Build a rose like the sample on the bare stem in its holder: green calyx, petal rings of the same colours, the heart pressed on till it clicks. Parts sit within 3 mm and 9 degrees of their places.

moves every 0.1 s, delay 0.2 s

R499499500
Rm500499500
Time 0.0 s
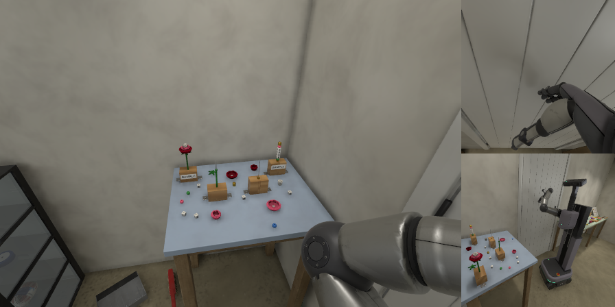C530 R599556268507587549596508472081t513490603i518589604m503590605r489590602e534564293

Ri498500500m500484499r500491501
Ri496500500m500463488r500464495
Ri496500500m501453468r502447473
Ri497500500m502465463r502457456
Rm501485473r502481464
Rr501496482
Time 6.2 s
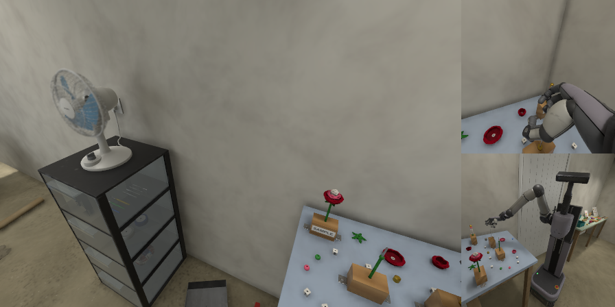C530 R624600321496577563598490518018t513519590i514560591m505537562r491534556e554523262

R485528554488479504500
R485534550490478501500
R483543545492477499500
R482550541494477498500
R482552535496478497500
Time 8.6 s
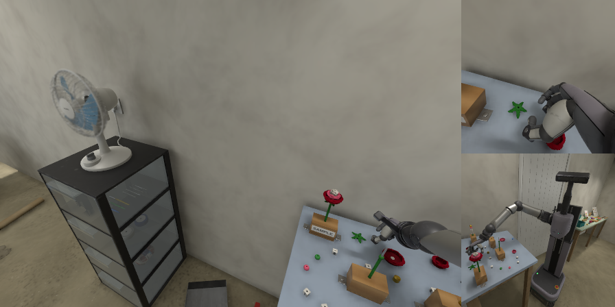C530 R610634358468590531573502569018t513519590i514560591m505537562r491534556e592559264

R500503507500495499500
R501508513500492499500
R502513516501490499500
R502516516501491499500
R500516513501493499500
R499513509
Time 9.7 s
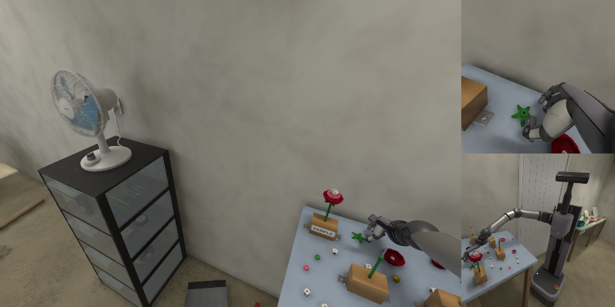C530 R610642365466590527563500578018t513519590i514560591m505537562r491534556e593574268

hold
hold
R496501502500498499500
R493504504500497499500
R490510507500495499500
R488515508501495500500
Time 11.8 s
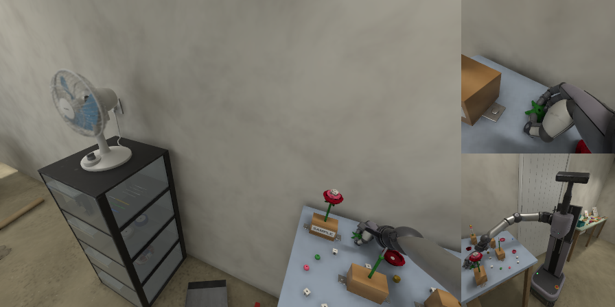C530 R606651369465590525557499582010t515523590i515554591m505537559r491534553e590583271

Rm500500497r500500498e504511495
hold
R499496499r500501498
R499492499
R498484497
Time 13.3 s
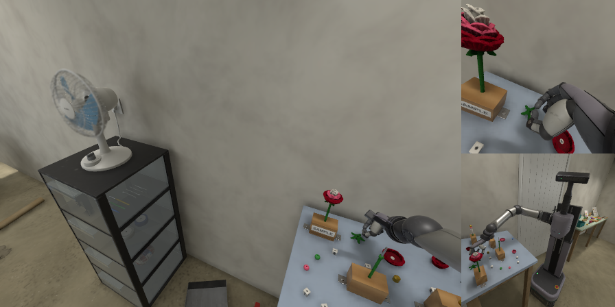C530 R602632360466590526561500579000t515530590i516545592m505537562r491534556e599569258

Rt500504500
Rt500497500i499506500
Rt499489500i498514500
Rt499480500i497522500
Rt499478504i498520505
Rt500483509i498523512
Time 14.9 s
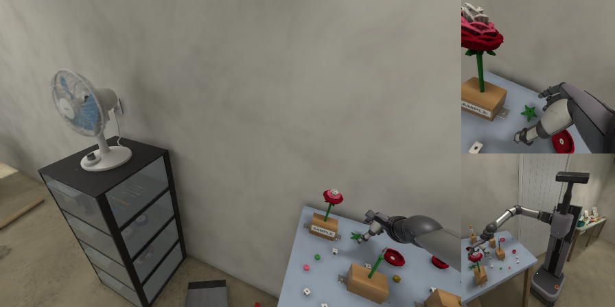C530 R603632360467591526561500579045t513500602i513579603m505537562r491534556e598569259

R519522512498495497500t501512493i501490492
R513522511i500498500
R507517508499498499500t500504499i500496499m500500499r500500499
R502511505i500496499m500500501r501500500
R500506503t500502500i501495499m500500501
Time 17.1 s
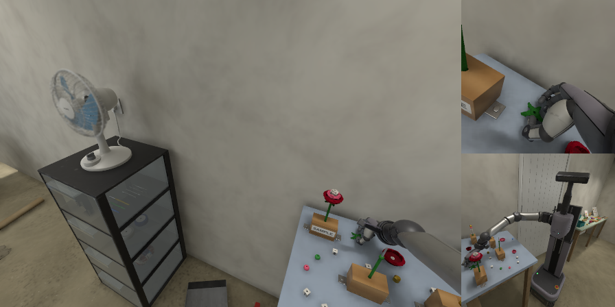C530 R605649367470593519553500585018t514519590i514561591m505537562r491534555e591583270

hold
hold
R499500499
hold
hold
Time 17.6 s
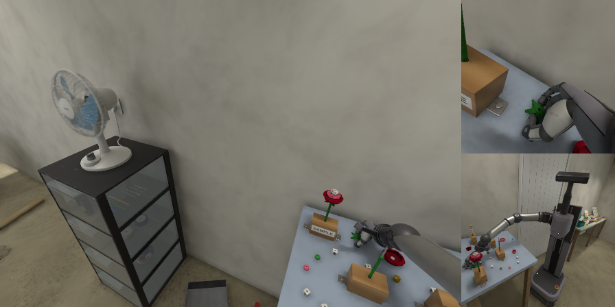C530 R605651368470593519553500585018t514519590i514561591m505537562r491534555e591584271

Rt500505500i500496500
R499500500
Ri500496500
R499500500500499500500i501496500
Ri501496500
Rt500499500i500498500
hold
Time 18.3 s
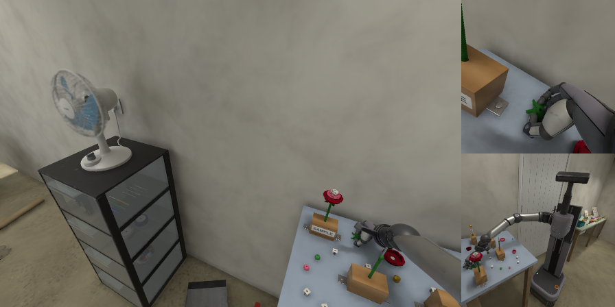C530 R605651368470593519553500585011t514523590i515556591m505537562r491534555e591584271

Rt500502499i500497499m500500497r500500498
hold
Rt500504499i501496499r500500497
Rm500500497
Rr500500498
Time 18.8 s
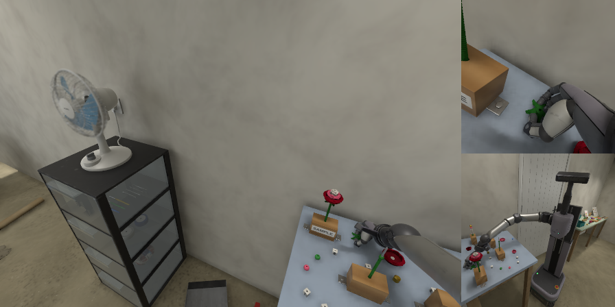C530 R605652368470593519552500585010t515523590i515554591m505537559r491534554e591585271

Rm500500497r500500498
Rm500500497r500500498
hold
R499498500m500501498r500501498
R499496500
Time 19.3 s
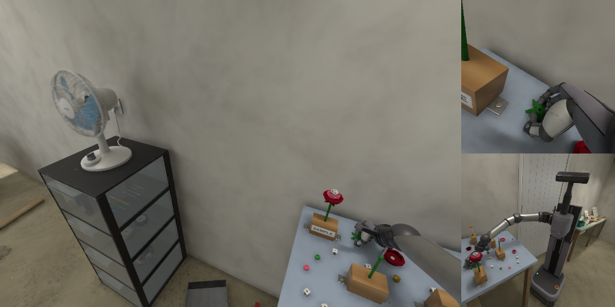C530 R605651368470593519552500585010t515523590i515554591m505537555r491534550e591584271

R499492499
R499486499t500502499i500498499m500500501r500501500
R498479497500502500500m500499502
R497471494500505500500r500500501e508476490
R495464489500509500500m500500502e510465486
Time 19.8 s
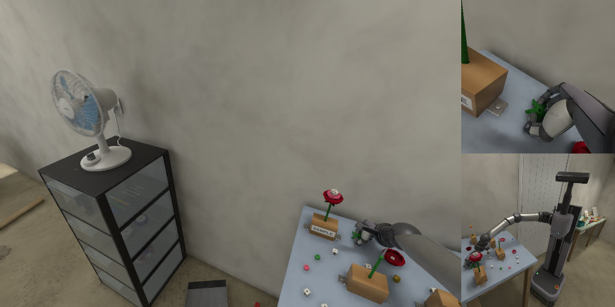C530 R605649367470593519552500585010t515523590i515554591m505538554r491535549e591582270

R493458483500514500500e509453481
R490455477500518500500e508449477
R488453471500522500500
R485453468500525500500
R483453465500527500500
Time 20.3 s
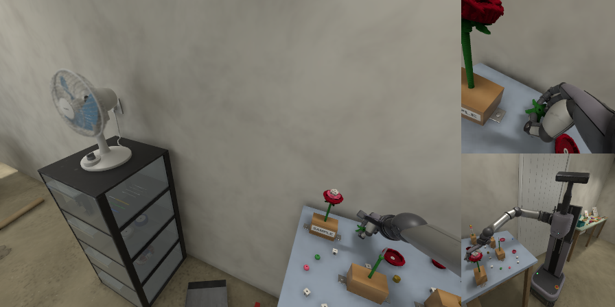C530 R603635363473594523565500576010t515523590i515554591m505537557r491535550e595565263

R480454463500527500500r500500501
R477455461500527500500i501497499e502471471
R475456458500526500500t500503499i501496499m500500499r500500499
R473457456500526499500t500504499
R473458455500526499500m500500498r500501498
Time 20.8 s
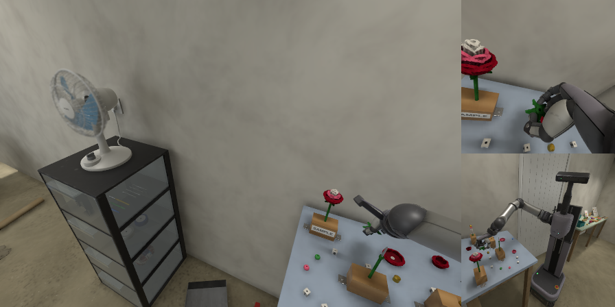C530 R596617349482593531587500550010t515523590i515554591m505537557r491535550e596551252

R474461454500526500500t500504498i500496499
R476465454500527500500
R479471454499527500500e493482486
R484480458499525500500
R490490464499522500500
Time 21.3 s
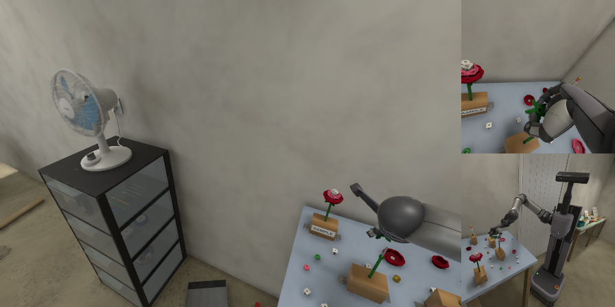C530 R587602332494593536599499517010t515523591i515554591m505537555r491536548e594542244

R497501472499519500500
R502509480499515500500
R505513487499511500500t500503499i500497499
R506513492t500502499i500498500m500500501r500499501
R505510496
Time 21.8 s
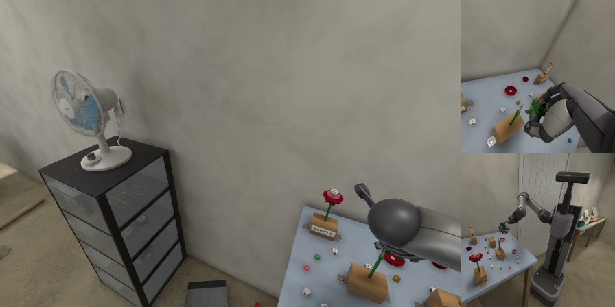C530 R586600320504593536600499490010t515524590i515554591m505537555r491536548e593540242

R503507498m500500502r500499502
hold
R500502500
hold
hold
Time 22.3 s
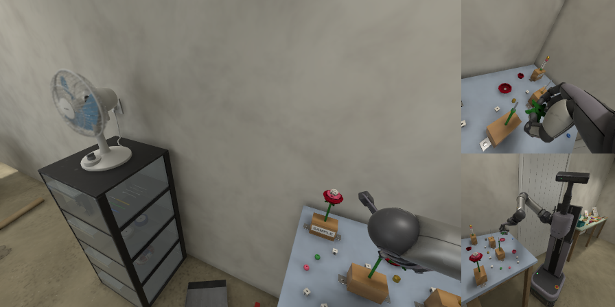C530 R587604319505593535599499486010t515523591i514555592m505537557r491535550e593541242

hold
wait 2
R501500509500500501500
R502500519501500502500
R503501525501500503500
R503502526501500503500e497504516
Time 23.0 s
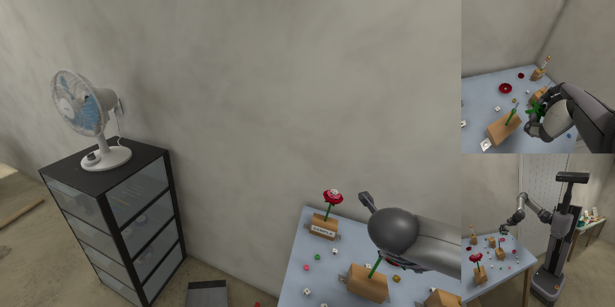C530 R588604321505593535599500486010t515523591i514555592m505537557r491535550e593541244

R502503520501500503500
R501503514
R500504507
R500504503
R499505501501500500500
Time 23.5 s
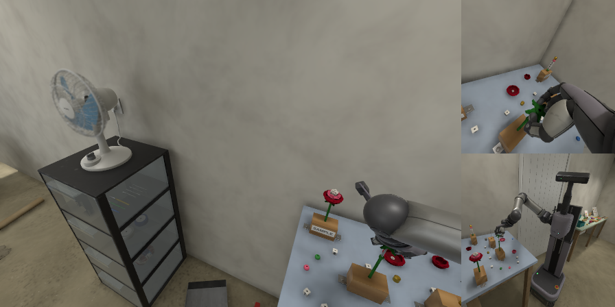C530 R589606328501593536599504486010t515523591i514555592m505537557r491535550e592542249

R499506500
R499508500
R499511500i501497498
R499514500
R499515499
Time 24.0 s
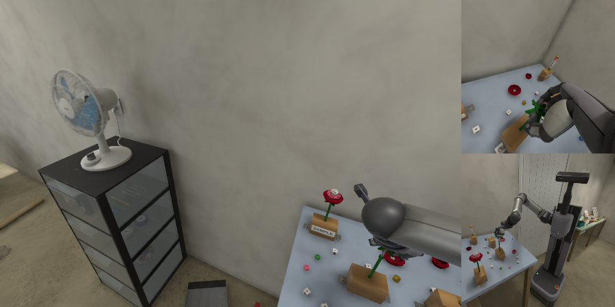C530 R589609329501593537599504486010t515523591i515554592m505537557r491535550e592543250

R499515499
R499513499
R499509500
hold
hold
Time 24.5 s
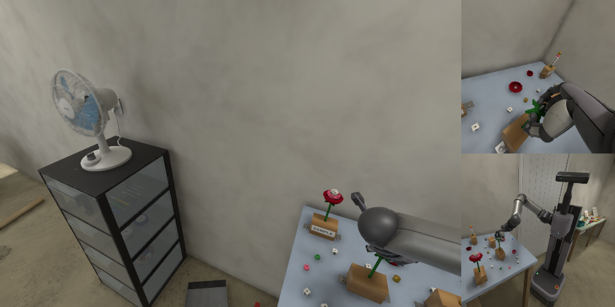C530 R589614328501593537599504486010t515523591i515554591m505537557r491535550e592544251

hold
hold
Rt500502500i500499501
Rt500497506i498506509m500499501r500500501
Rt498485513i497520514m500499503r500500502
Rt499473512i498528510m500500504r500499503
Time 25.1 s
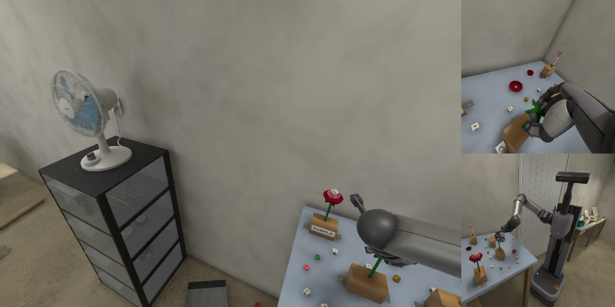C530 R589615329501593537599504486011t515523592i514556595m505537557r491534551e592544252

Rt499472506i500524503m500500504r500499504
Rm500500503
Rt499491499
Ri500504499
Rt499498500
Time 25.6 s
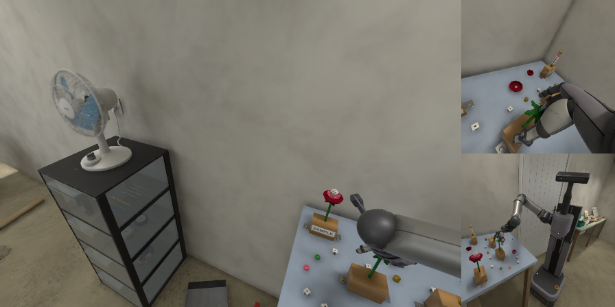C530 R589615329501593537599504486057t513492604i513586604m505536562r491533555e592544252

Rt500499500
R499496498
R499491496
R504483496501498500500
R511475498503495499500t500501500i500498501
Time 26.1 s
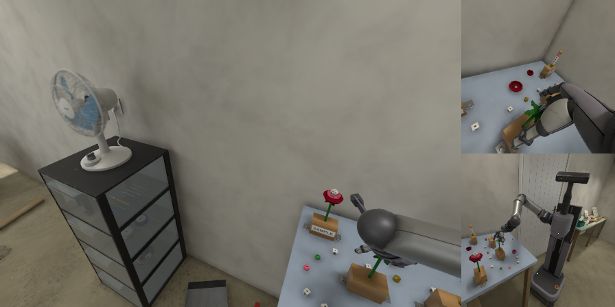C530 R589614328501593537599504486061t513490603i513589604m505536562r491533555e592544251

R525475506506491499500t500505501i500491502e515507474
R540482518509487498500e519516476
R549501526511484498500t500505501i500496501
R551522529513483498500t500509501i500495501m500500499r500500499
R547542525514484498500t500504500i500499500m500501500r500501500
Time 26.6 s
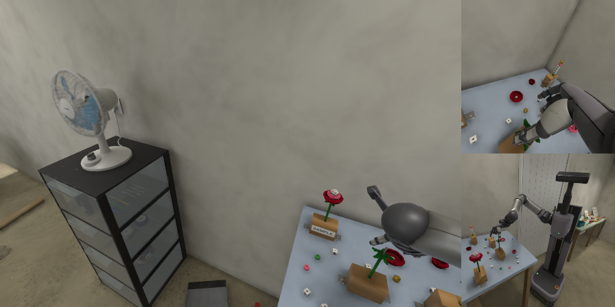C530 R599607332497590544600504499052t513495604i513581606m505536562r491533555e597547243

R540556520515485499500t500503500i500497500m500500499
R532560516514487500500t500505501i500494500m500500498r500500498
R523559514513489500500t500499500i500501500m500500501r500500501
R515550512510492500500i500503499
R510541510507495500500r500500501
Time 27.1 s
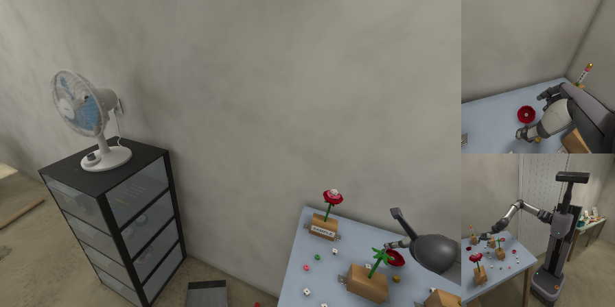C530 R615626341488580559598501518042t513502605i513576606m505537561r491534554e603560243

R507529507
R505519505i500501500
R504511503
R502506502501500500500
hold
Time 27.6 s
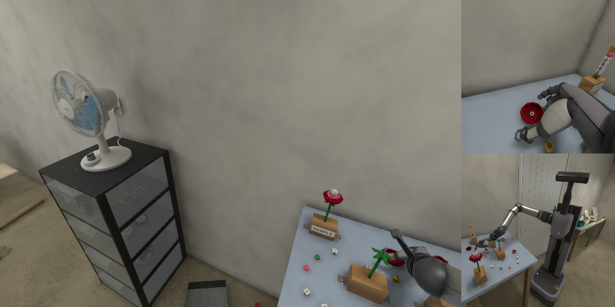C530 R618637345486577563597500523047t513499605i513580605m505537563r491534555e603567247

hold
hold
R500500500
R504502502
R508505505
R512511507e498509510
